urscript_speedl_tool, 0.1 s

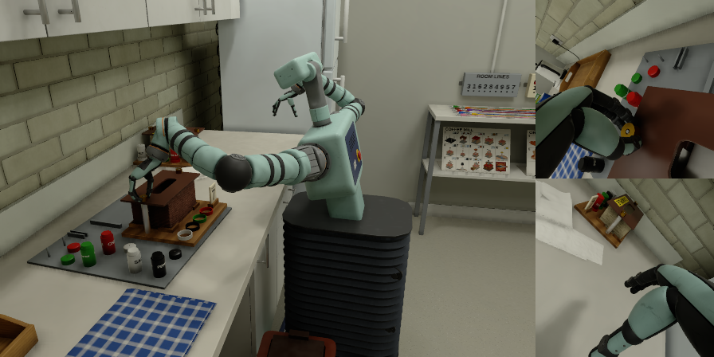R 74 447 1846, 0 100 0, -95 0 30, 81, tips 13 -10 103, 18 89 104, 3 90 105. L -361 499 1090, 1 100 1, 69 -1 72, 14, tips 13 -27 104, 20 -52 105, 5 -56 104. Base. Camera 640, 0 38 93, 100 1 0

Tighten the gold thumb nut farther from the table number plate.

speedl(in_tool([0.000, 0.000, 0.000, 0.00, 0.00, 0.00]), a=5) # right
rq_move(0) # right
set_thumb([0.000, 0.000, 0.000]) # right
set_index([0.000, 0.000, 0.000]) # right
set_middle([0.000, 0.000, 0.000]) # right
speedl(in_tool([0.004, 0.003, 0.000, -0.01, -0.01, 2.10]), a=5) # left
rq_move(253) # left
set_thumb([0.000, 0.000, 0.000]) # left
set_index([0.000, 0.000, 0.000]) # left
set_middle([0.000, 0.000, 0.000]) # left
set_base([0.000, 0.000, 0.00])
